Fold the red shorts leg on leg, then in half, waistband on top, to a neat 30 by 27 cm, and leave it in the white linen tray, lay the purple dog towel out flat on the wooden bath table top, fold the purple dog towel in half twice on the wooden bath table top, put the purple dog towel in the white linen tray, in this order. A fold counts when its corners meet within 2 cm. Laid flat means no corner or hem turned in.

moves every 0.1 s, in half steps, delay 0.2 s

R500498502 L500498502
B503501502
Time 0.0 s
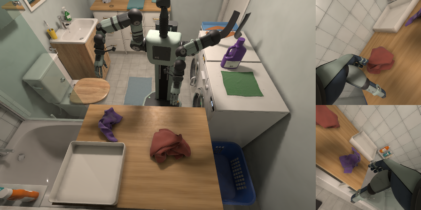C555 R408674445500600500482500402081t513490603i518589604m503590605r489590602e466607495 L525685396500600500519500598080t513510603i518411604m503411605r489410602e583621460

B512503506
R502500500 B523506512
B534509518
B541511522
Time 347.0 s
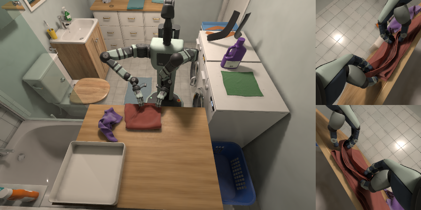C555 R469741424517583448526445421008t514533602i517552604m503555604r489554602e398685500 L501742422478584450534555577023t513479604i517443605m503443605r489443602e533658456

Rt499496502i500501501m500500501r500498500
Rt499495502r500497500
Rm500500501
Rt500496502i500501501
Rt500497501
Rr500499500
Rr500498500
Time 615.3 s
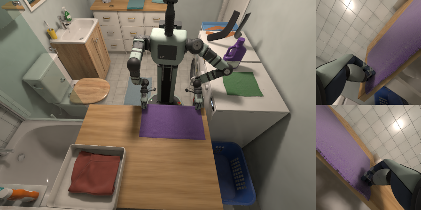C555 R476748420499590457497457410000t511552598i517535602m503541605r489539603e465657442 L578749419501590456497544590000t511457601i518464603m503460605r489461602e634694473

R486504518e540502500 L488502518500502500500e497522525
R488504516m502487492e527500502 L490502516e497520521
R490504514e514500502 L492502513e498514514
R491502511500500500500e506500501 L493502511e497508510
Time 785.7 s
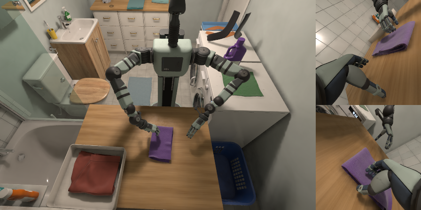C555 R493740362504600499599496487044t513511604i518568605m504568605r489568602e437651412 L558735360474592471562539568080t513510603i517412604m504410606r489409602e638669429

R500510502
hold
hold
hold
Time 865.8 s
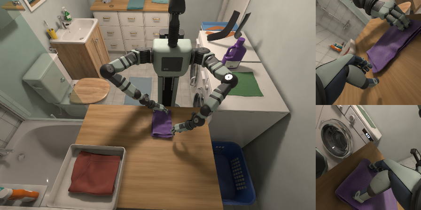C555 R506743406513599499599487495081t514494603i518586605m503590605r490590602e427650420 L533735361492600500600508501031t513483605i518439606m503439605r490439603e606656405

R498496502498500488500 L479520525500508486500
R500496502500500490500 L483518521500506488500
R500496502500500492500 L486514516500504490500
R500496502500500494500 L492510512500504494500
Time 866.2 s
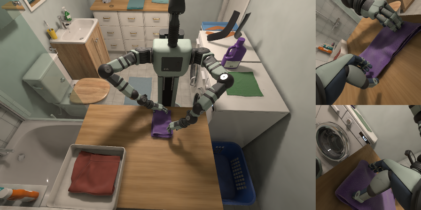C555 R506742406522597499597478495081t514494603i518588605m503590605r490590602e422654423 L528739367505600500600495495031t513483605i518439606m503439605r490439603e597654403

Rt499500500 L496504506
L500500504500500498500
hold
hold
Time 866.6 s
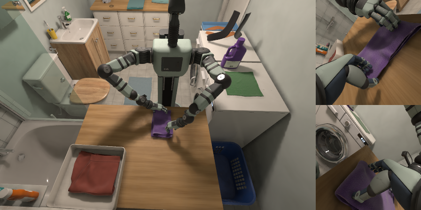C555 R506742406525597499597475495081t514494603i518588604m503590605r490590602e421654424 L527740368508600499599492493031t513483605i518439606m503439605r490439603e595654402

hold
L500502502
L500506502
L500510502
L502510502
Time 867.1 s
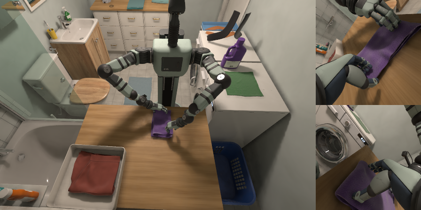C555 R506742406525597499597475495081t513494603i518588604m503590605r490590602e421654424 L526741368508600500599492493031t513483605i518439606m503439605r490439603e594654402

L502510502
L502510502e500518498
L500510502e498518498
Rt500499501 L500506502
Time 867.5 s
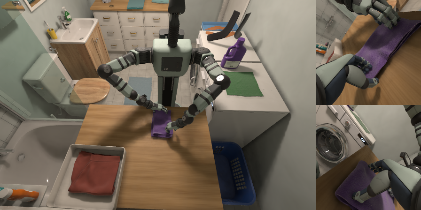C555 R506742406525597499597475495081t513494603i518588604m503590605r490590602e421654424 L526743368508600499599492493031t513483605i518439606m503439605r490439603e594655402

Rt500497501 L502504502
Rt500497500
Rt500497499 L502500502m500500501
hold
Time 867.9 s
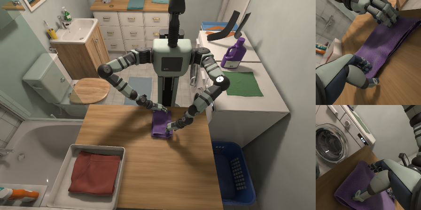C555 R506741406525597499597475495081t513492604i518588604m503590605r490590602e421654424 L526745368508600499599492493031t513483605i518439606m503439605r490439603e594657401

Li499499500
Rt500499500
Rt500501500
hold
Rt500502500
Rt500502500
Lm500499500
Rt501502500
Rt501501500 Li501500500
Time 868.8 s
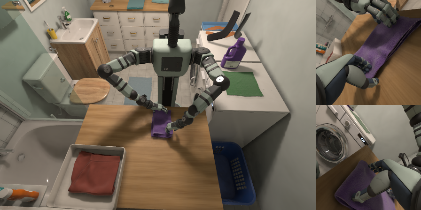C555 R506742406525597499597475495081t513493603i518588604m503590605r490590602e421654424 L526745368508600499599492493031t513483605i518439605m503439605r490439603e594657401

hold
hold
hold
Li500500499
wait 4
Li500500501
hold
hold
Lm500500499
hold
Li499500500
hold
Lm500499501
hold
hold
Li500499500
hold
L500500502500500502500i501500500
L502500502500500504500i501500500m500500501
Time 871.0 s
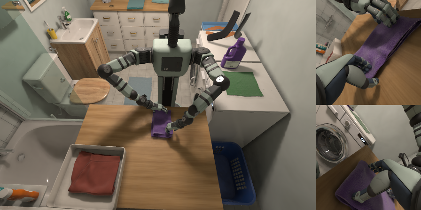C555 R506742406525597499597475495081t513493603i518588604m503590605r490590602e421654424 L526745368508600499599492493031t513483605i517439605m503439605r490439603e594657401

L502500502500500508500
L502502502500500512500
L504502502500500514500
L504502502500500514500
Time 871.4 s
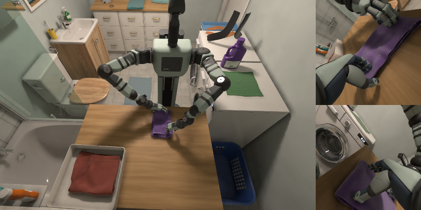C555 R506742406525597499597475495081t513493603i518588604m503590605r490590602e421654424 L526745368503600500600497493031t513483605i518439605m503439606r490439603e597659402

L504502502500500514500m500499500
L504502502500500516500
L504502502502500516500m500499499
L504502502502500512500
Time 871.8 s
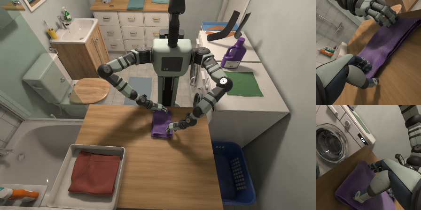C555 R506742406525597499597475495081t513493603i518588604m503590605r490590602e421654424 L527745368491600500599509494031t513483605i518439605m503439606r490439603e602663403

L502502502500500508500
Li499499500
L500500502500500502500
hold
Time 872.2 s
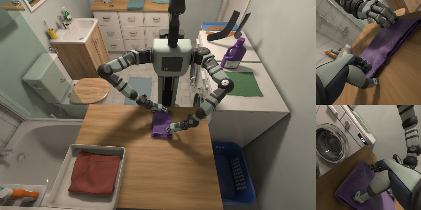C555 R506742406525597499597475495081t513493603i518588604m503590605r490590602e421654424 L527746368485599501599515494031t513483605i518439605m503439605r490439603e604665404

Lm499500501
hold
Lt500499500i500500501m500500501r500502500
Lt500495500i500504500m500503500r500505500
L500500502500500502500i501505500m501506500r500506500
L498500502t500495500i501507500r500505499
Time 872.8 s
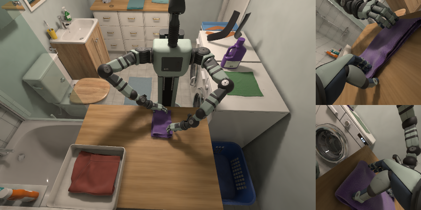C555 R506742406525597499597475495081t513493603i518588604m503590605r490590602e421654424 L527746368484599501599516494029t513482605i517439606m503439606r490441603e604665404

L498500502500500504500t500496500m500505500
Lt500490498i500506499m500503499r500504500
L500500504500500504500t502474490i499515495m500508497r500505500
L498500502500500504500t504465482i499521491m500512495r500505500
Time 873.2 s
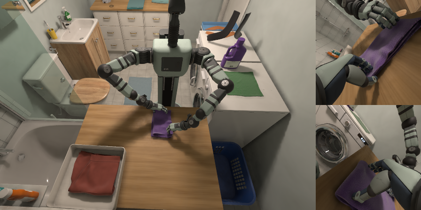C555 R506742406525597499597475495081t513493603i518588604m503590605r490590602e421654424 L526746368482598501598518493017t513475604i518445606m503445605r490446602e604666404

L498500502500500504500t503476488i499515494m500509497r500504500
L498498502t501489495i499510496m500504499r500503500
L498500502500500502500t500496499i498506498m500501500r500503500
Lt500500501i499505499m500500501
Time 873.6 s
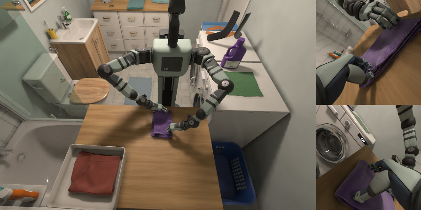C555 R506742406525597499597475495081t513493603i518588604m503590605r490590602e421654424 L525746369479598502598521493000t514461600i519451604m503451603r490451602e605667404

L500500502t500502502i499503500r500502500
Lt500504502r500502500
Li500502500r500502500
Lt500503501r500502500
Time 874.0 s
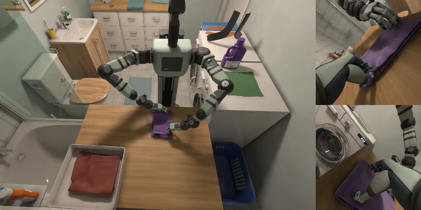C555 R506742406525597499597475495081t513493603i518588604m503590605r490590602e421654424 L525746369479598502597522493000t513464602i517451605m503451604r490453602e605667404

Li500501500
Lt500502501m500499501
Lt500502501
Lr500501500
Lm500500501r500502500
hold
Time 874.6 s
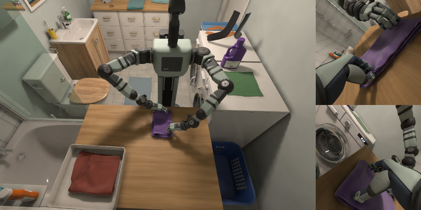C555 R506742406525597499597475495081t513493603i518588604m503590605r490590602e421654424 L525746369479598502597522493004t513469604i517452605m503452605r490455603e605667404

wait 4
L500500502500500498500
L500498502500500496500
L500498502498500492500
Rt500501500 L500498502498500488500
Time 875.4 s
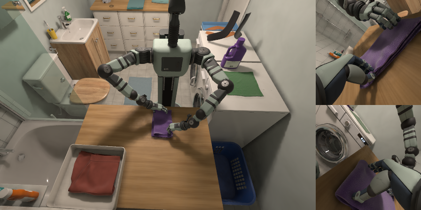C555 R506742406525597499597475495081t513493603i518588604m503590605r490590602e421654424 L525746369480598502598520493004t513469604i517452605m503452605r490456603e604667404

L498498502500500486500
L498498502500500486500
L498498502500500486500
L498498504500500484500
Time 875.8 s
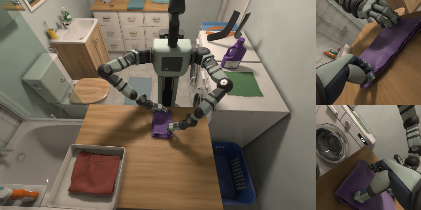C555 R506742406525597499597475495081t513494603i518588604m503590605r490590602e421654424 L525745369489599501599511493004t513469604i517452605m503452605r490456603e601663403

L498498502498500484500
L498498502498500484500
L498498504500500484500
L500498502500500484500
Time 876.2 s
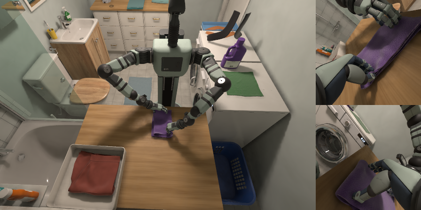C555 R506742406525597499597475495081t513494603i518588604m503590605r490590602e421654424 L524745369501600500600499493004t513469604i517452605m503452605r490456603e596659402

L500496502500500486500
L500498502498500488500
L500498502498500492500
L500498502500500494500
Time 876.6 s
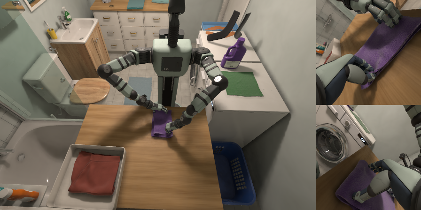C555 R506742406525597499597475495081t513494603i518588604m503590605r490590602e421654424 L524745368512599499599488493004t513469604i517452605m503452605r490456603e590656401

hold
hold
hold
hold
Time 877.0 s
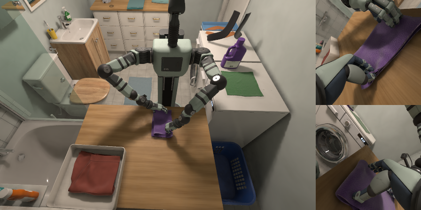C555 R506742406525597499597475495081t514494603i518588604m503590605r490590602e421654424 L524745368515599499599485493004t513469604i517452605m503452605r490456603e589655401

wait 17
Rt501500500
hold
hold
hold
hold
hold
hold
hold
hold
hold
hold
Rt500499500 Lt500497500i500501500m500501500
Lt500494498i500503499m500501499
Lt501494498i500504499m500502499r500501500
Lt500494498
hold
hold
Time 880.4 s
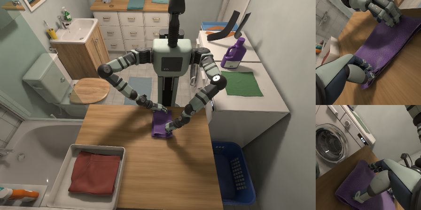C555 R506742406525597499597475495081t513493603i518588604m503590605r490590602e421654424 L524745368515599499599485493001t513466604i518453605m503453604r490457603e589655401

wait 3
L502498502
L502496502
L502494502
L502492500
Rt499500500
L500494498
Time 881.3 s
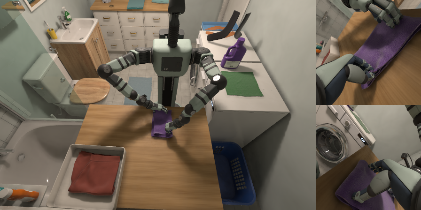C555 R506742406525597499597475495081t513493603i518588604m503590605r490590602e421654424 L524744368515599499599485493000t513466604i518453605m503453604r490457603e589654401

L500496496
L500498496
L500498496
L498498496
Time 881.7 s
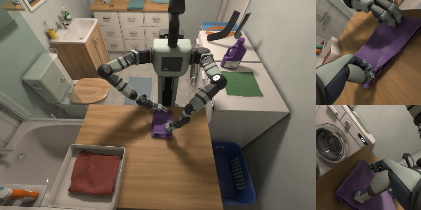C555 R506742406525597499597475495081t513494603i518588604m503590605r490590602e421654424 L524743367515599499599485493000t513466604i518453605m503453604r490457603e588654401

Rt501500500 L498498494
L498498492
L496498492
L496500494
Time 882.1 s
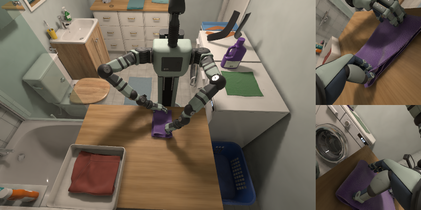C555 R506742406525597499597475495081t513494603i518588604m503590605r490590602e421654424 L523743366515599499599485493000t513466604i518453605m503453604r490457603e587655401

L498500496
L500498498
hold
hold
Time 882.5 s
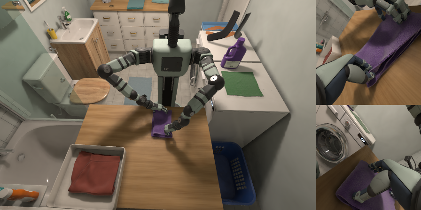C555 R506742406525597499597475495081t513494603i518588604m503590605r490590602e421654424 L522743364515599499599485493000t513466604i518453605m503453604r490457603e585655400

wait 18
Rt501500500
hold
hold
hold
hold
hold
hold
hold
hold
hold
hold
hold
L502500500
L502502498
L502504496
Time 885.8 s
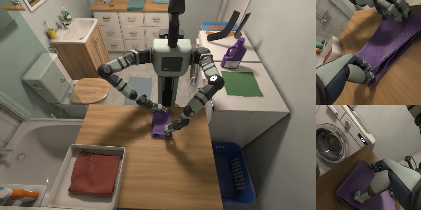C555 R506742406525597499597475495081t513494603i518588604m503590605r490590602e421654424 L522743364515599499599485493000t513466604i518453605m503453604r490457603e585655400

hold
L502500500
hold
hold
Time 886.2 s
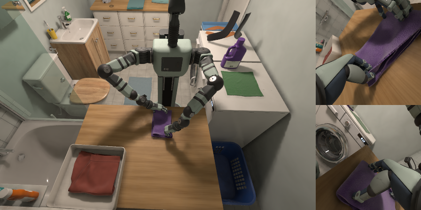C555 R506742406525597499597475495081t513494603i518588604m503590605r490590602e421654424 L523744363515599499599485493000t513466604i518453605m503453604r490457603e584656400

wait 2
Lt500499499i500501499m500499500r499498500
L504498502t500508501i500493500m500492501r499489500
Lt500516501i500487500m500486501r500485500
Lt500517501i500486501m500486501r500483500
hold
Rt500500499 Lt500505500i500495500
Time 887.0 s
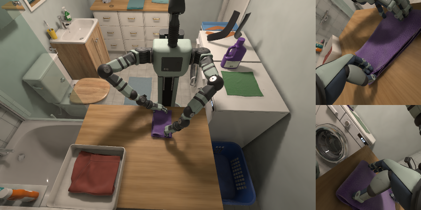C555 R506742406525597499597475495081t514494603i518588604m503590605r490590602e421654424 L523744363515599499599485493023t513478605i518442605m503442605r489444603e584656400

Lm500498500
hold
Rt499497501 Lm501498500
Rt499496501
L502500502
